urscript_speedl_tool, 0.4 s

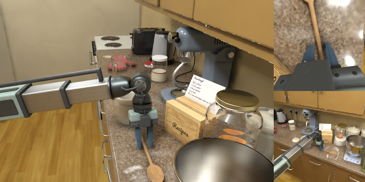R 34 532 728, 7 98 -18, -98 4 -20, 30. Camera 552, 1 41 91, 100 -1 0

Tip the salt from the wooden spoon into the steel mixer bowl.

speedl(in_tool([0.026, 0.005, -0.150, -0.01, 0.04, 0.00]), a=5)
rq_move(64)
